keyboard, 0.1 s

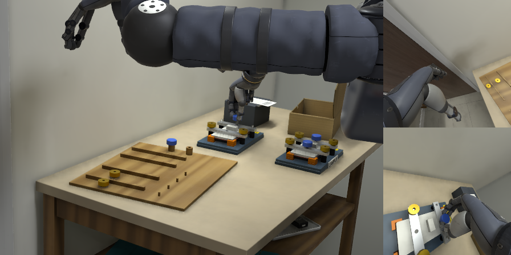R 165 504 1818, 1 100 1, -28 -1 96, 20, tips 16 28 124, 24 63 125, 7 64 125, -10 43 56, -22 42 51. L -164 221 1255, 0 100 0, 95 0 -30, 96, tips 15 12 123, 21 -106 124, 4 -106 125, -13 -107 122, -28 -104 102. Base. Camera 578, 2 29 96, 100 -6 0

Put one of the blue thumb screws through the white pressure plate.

R> r1 x15
